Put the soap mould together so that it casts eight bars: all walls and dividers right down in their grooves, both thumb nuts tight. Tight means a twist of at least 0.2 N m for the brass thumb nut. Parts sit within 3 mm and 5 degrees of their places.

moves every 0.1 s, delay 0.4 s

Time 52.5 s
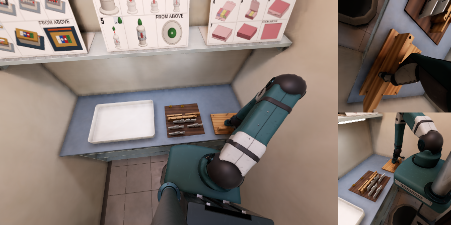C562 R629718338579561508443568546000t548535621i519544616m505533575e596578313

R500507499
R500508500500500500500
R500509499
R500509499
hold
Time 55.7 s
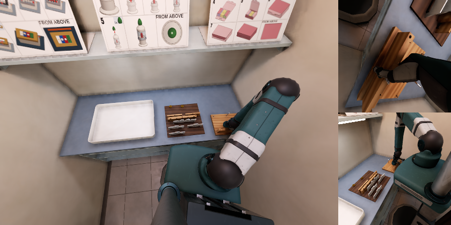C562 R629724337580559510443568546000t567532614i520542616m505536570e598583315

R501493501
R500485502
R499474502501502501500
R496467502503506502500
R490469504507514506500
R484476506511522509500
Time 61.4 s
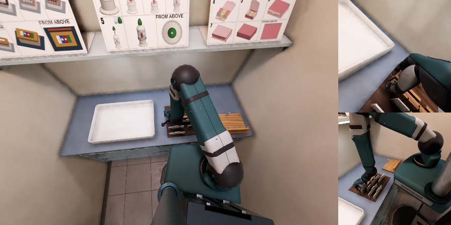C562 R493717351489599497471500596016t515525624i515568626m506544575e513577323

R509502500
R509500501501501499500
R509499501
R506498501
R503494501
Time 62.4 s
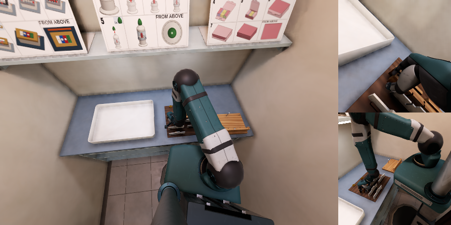C562 R499724352491600498472499596016t515525624i515568626m506544575e515584327

R543495512500508497500
R548499513500509497500
R548499513501508497500
R540499510501507497500
R531499508500505498500
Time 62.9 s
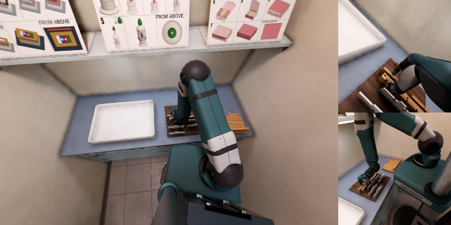C562 R506713353493600499476499597016t515525624i515568626m506544575e523573325

R518500505500503498500
hold
hold
hold
hold
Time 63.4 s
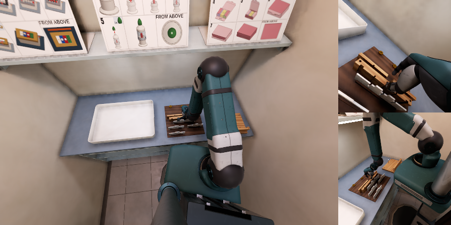C562 R529712359498600500491500600016t515525624i515568626m506544575e537572328

hold
hold
R501500499
hold
R500500500
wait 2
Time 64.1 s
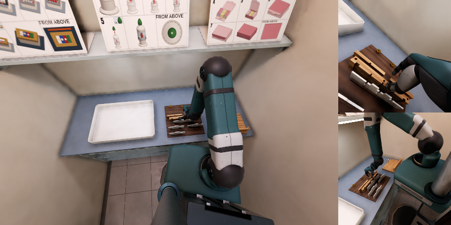C562 R531712360498600500491500600016t515525624i515568626m506544575e539572328

R499505501497500500500t500501500i500498500
R499510502494500499500t500506499i501493498m500500499
R499513503492500499500t500501500i500498500
R499513504492500499500t500507499i501493499m500500499
R499514503493500499500t501511497i502489497m500500497
R499514502495499499500t500499500i500502500m500500501
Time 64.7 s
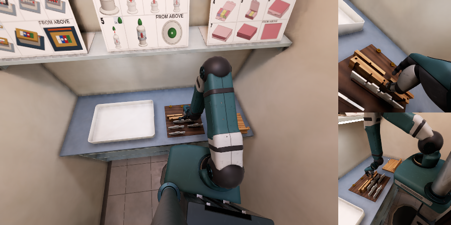C562 R531713360498600500491500600016t515525624i515568626m506544575e539572328

R499512501497500500500
R500511500499500500500
R500509500i499503501
R500507500
R500506500t500499501
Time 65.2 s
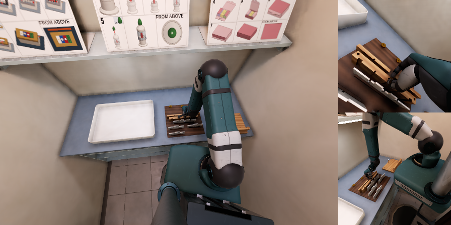C562 R530720361500599486491514599000t516535622i517557623m506543572e538577330

R500505500
R500503500
hold
hold
Rt500506500i500494500
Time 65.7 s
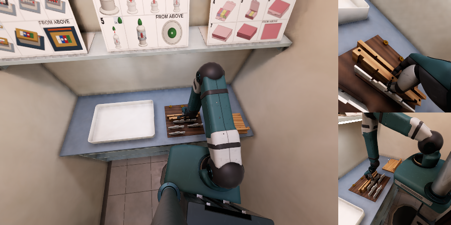C562 R530726361500599485491515598012t515528624i515566626m506543575e538581332

hold
Rt500506500i501494500
R501500500t500504499i501496499
Rt501510497i502490497m500500498
Rt501516494i502484494m500500497
Rt501518494i502483494m500500497
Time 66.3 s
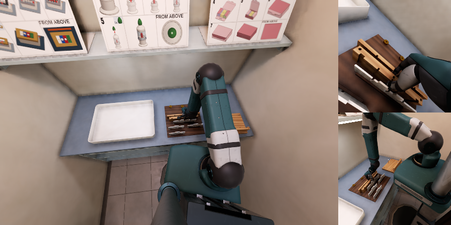C562 R530726361500599485491515598008t515530625i515563626m506543575e538582332

R500500499t501518494i503482493m500500497
Ri503482494m500500497
Rm500500497
Rm500500497
hold
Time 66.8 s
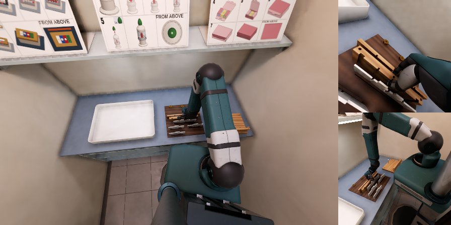C562 R530726361500599485491515598006t516532624i515561625m507544572e538582332

Rm500500497
hold
Rm500500497
hold
Rm500501498
hold
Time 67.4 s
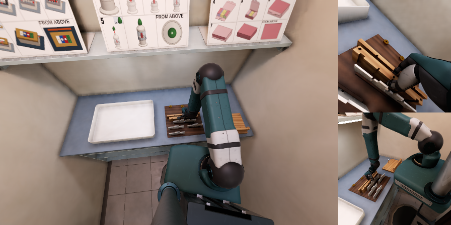C562 R530726361500599485491515598006t516532624i515561626m507544567e538582332

hold
R500498499
R500496499
R500494500
R500493500
R500491500
R500490500
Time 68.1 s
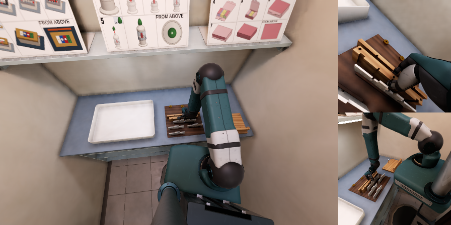C562 R530726361500599485491515598006t516532624i515561626m507545564e538582332

hold
R500498500
hold
hold
hold
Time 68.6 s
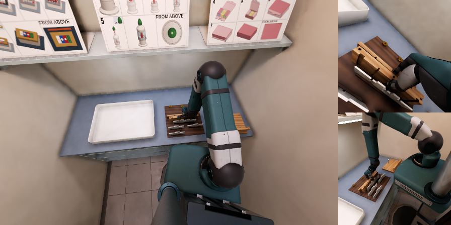C562 R530722360500599485491515598006t515532624i515561626m507545564e538578331

R500488501
R500477501
R500471500
R501469500
R502465500
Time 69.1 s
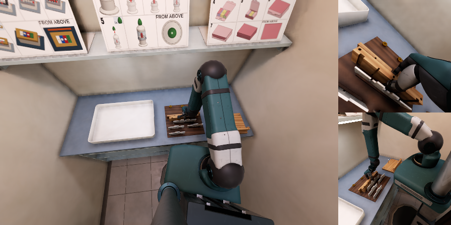C562 R530722360500599485491515598006t515532624i515561626m507545564e538578331

R507464501500501500500
R522473502500505499500
R537485502500508499500
R546493504501509499500
R550498504501509498500
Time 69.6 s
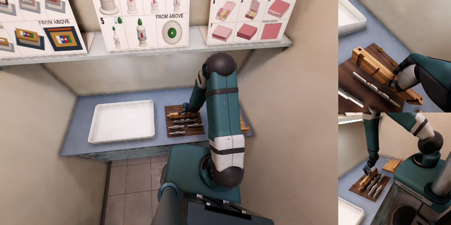C562 R531707361500599485491515598006t515532624i515561626m507545564e539564323

R552499503501509498500
R552500503501510498500
R553500503501510498500
R553500503501510498500
R553499503501509498500
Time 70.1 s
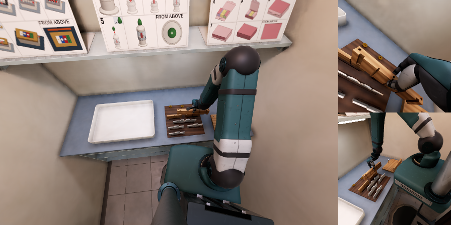C562 R549699362500599486504514599006t515532624i515561626m507545564e550558318

R552499503501509498500
R552499503502510498500
R553499503502510498500
R553499503501509498500
R552500503501509499500
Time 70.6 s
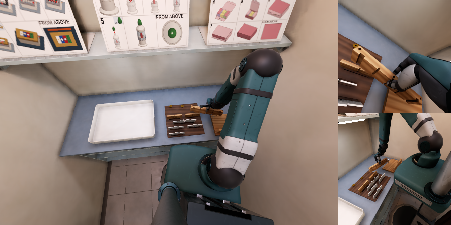C562 R576699364501599488523512597006t515532624i515561626m507545564e565559317

R552500503501509499500
R552499502501509499500
R550499502502509499500
R545501501502508499500
R529507500501505499500
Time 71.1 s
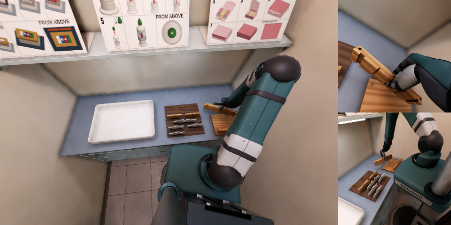C562 R603699367501599490540509591006t515532624i515561626m507545564e579562314

R513512500
R504509500
R501503499
hold
hold
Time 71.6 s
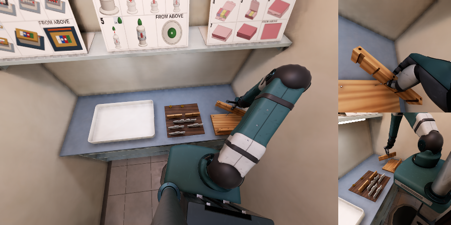C562 R625700368500600492552507585006t515532624i515561626m507545564e589568312

hold
hold
hold
R499501499
R499503498
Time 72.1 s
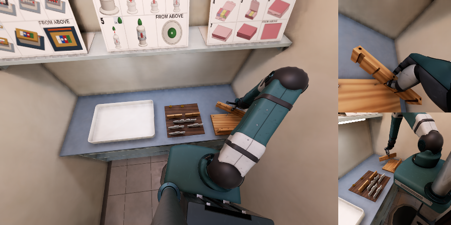C562 R627703368501600492553507585006t515532624i515561626m507545564e590570313

R499503498
R499502499
R499502499
R500502499
R500502500
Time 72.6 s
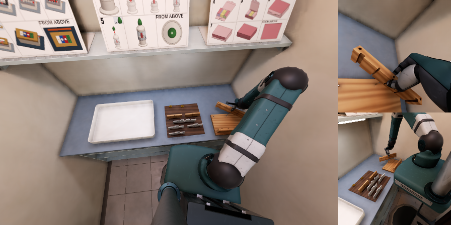C562 R627704368501600492553507585006t515532624i515561626m507545564e591571313

R500502500
R500502500
R500502500
hold
hold
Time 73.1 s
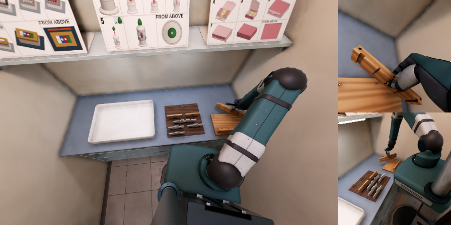C562 R627705367501600492553507585006t515532624i515561626m507545564e591572313

hold
R500502500
R500505500
R500506500
R500505500
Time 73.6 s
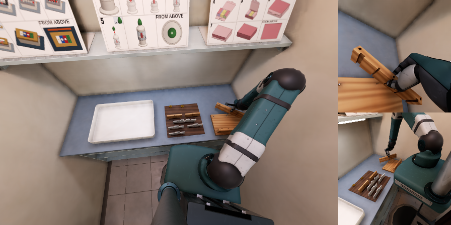C562 R627706367501600492553507585006t515532624i515561626m507545564e591572314

R499504499
R499503499
R500503500
R501504500
R501504499
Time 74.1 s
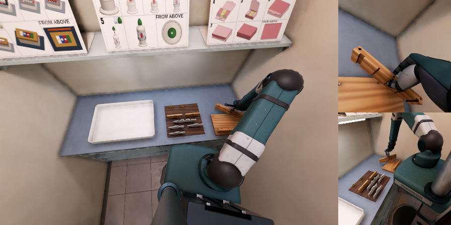C562 R627709367501600492553507585006t515532624i515561626m507545564e592574315

R501504499
R500502499
hold
hold
R500501500499497498500
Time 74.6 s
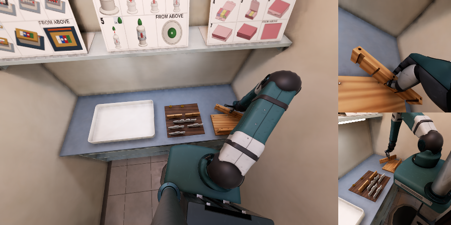C562 R627711367501600492553507585006t515532624i515561626m507545564e592576315

R499503500499493496500
R499503500499491494500
R499503499498491494500
R499503499498491494500
R499503500499491494500
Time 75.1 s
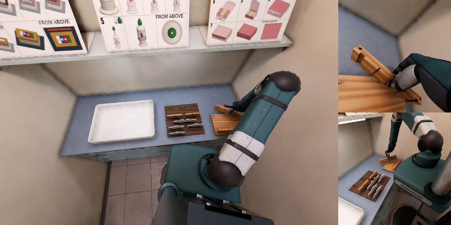C562 R627712367502600491551506585006t515532624i515561626m507545564e593577316

R499503500499491494500
R499503500498491494500
R499502500498491494500
R499502500499492494500t502517495i503482493m500500499
R499502499499492494500
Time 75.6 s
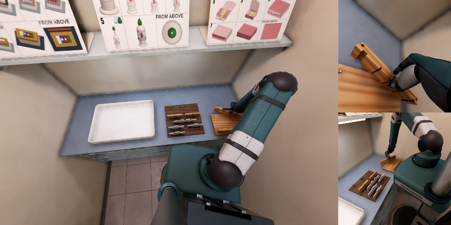C562 R627714367514599490539504592006t515532624i515561626m507545564e592579317

R499501499499491493500
R499501500499491493500
R499501500499492493500
R499501499499492493500
R498501499499493494500
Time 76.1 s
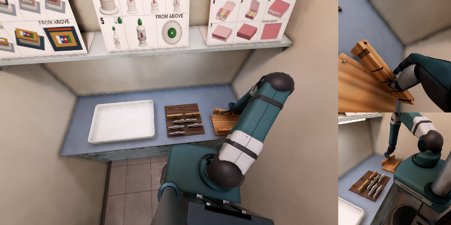C562 R627715367528596490522503597006t516532624i515560625m507545563e592580318

R499500500500496496500
hold
hold
hold
hold
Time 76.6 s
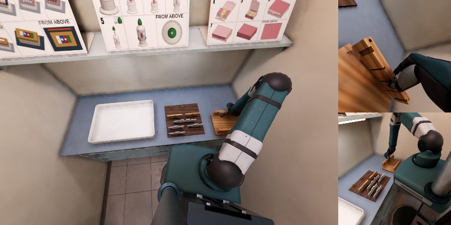C562 R627716367540591493509503600006t516531625i516560625m507545563e591581319

R500501499499497497500
R499502500499494494500
R499502500499493493500
R499501500499494494500
R500500500499496496500
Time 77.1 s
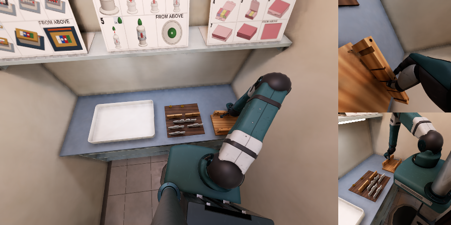C562 R627716367542590494507503600006t516531625i516560625m507545563e591581319

hold
hold
hold
hold
R500502500
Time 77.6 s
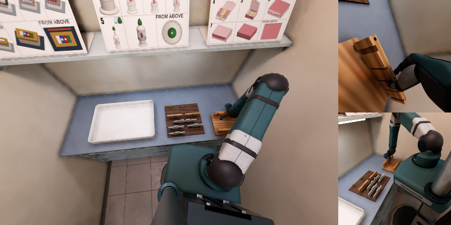C562 R626717367551586498496505600006t516531625i516560625m507545563e591583320

R500504500
R500504500
R500503500
R500503500
R500503500500499499500
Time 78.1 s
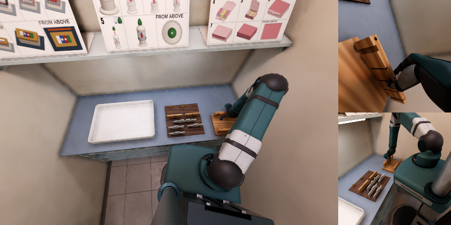C562 R627717367551586498496505600006t516531625i516560625m507545563e591583320

R500503500
R501503500500500500500
hold
hold
hold
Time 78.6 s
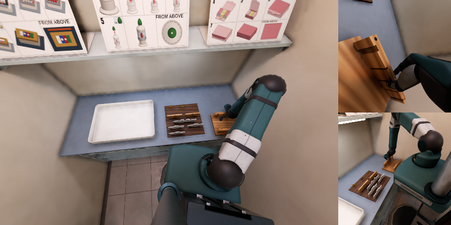C562 R627719367552585498495505600006t516531625i516560625m507545563e591585321

R500502500
R500505500
R500506500
R500505500
R500504499
R500504499
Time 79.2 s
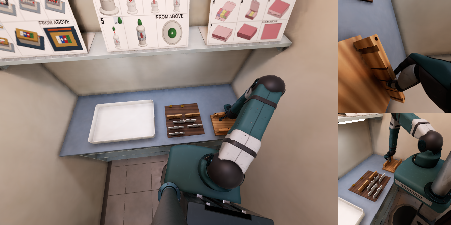C562 R627720367552585498496505600006t516531625i516560625m507545563e592587321

hold
hold
hold
Rt501509498i502492498
Rt499500500i500499500
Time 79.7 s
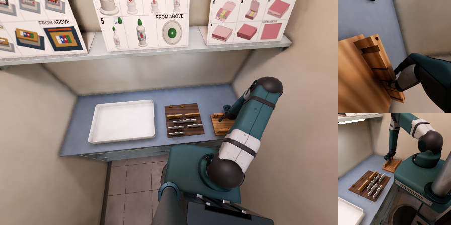C562 R627723367552585498496505600006t516531625i516560625m507545563e592589322

Rt500498500i500502500
Rt500496500i499504500
Rt500491499i499510499m500500502
Rt500490499i500513499m500497504
R500500500t500494500i500508500m500500505
Rt500498500m499500506
Rm499500506
Rm500500506
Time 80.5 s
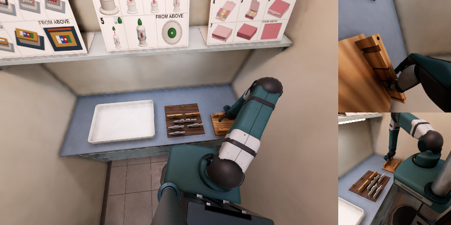C562 R627723367552585498496505600014t515526625i515565625m507545563e592589321

Rm500499503
Rm500500502
hold
hold
R498488500
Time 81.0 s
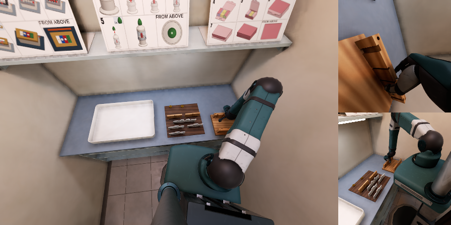C562 R627724367552585498496505600023t515520624i515574625m506543572e592590322

R495476500499499501500
R489469499496497501500
R483468498491493501500
R477470499487489502500
R474473499484488503500
R477478499486489503500
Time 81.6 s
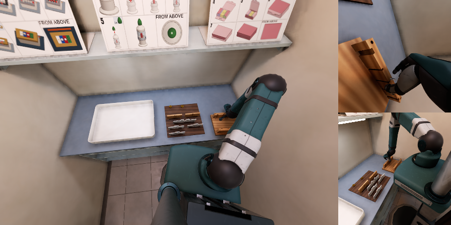C562 R626719367552586498495506600023t515520624i515573625m506543574e591585320

R482484499489491502500
R490492499
R497498500498499501500
hold
hold
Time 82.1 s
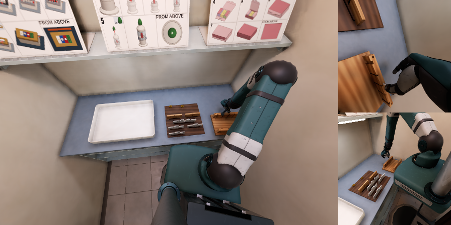C562 R615703366550586488477526594023t515520624i515574625m506543574e582568317

hold
Rt508506500i505495500m499493497
Rt514511500i505491501
Rt513510500i504484496
Rt511506499i502483495
Rt510502499i501484494
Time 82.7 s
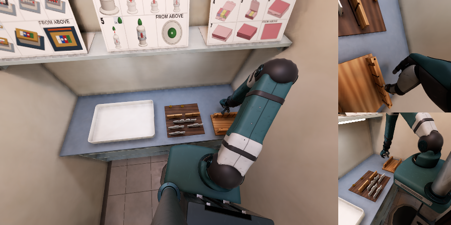C562 R612702365549586486473531591023t515520624i515574625m506543574e580566316

Rt509500499i500487495
Rt508500499i499488495
Rt507500499
Rt507500499
Rt507500498
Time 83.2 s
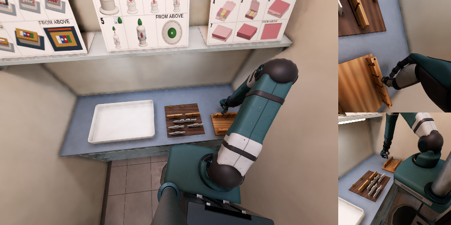C562 R612702365549586486473531591000t535531624i521551620m505536571e580566316

Rt506500498
Rt506501498
R497500500499499500500t506501499
R486502502497495500500t506501498
R472504505494490501500t506500498
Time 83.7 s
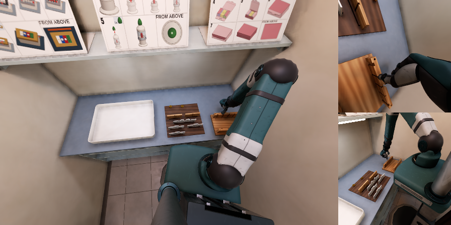C562 R612702365549586486473531591000t545530622i520541616m505536571e580566316

R455506508491485501500t506500498
R442508509489481502500t505500498
R436509510488479502500t505501498
R433509510488478501500t504501498
R432509509487477501500
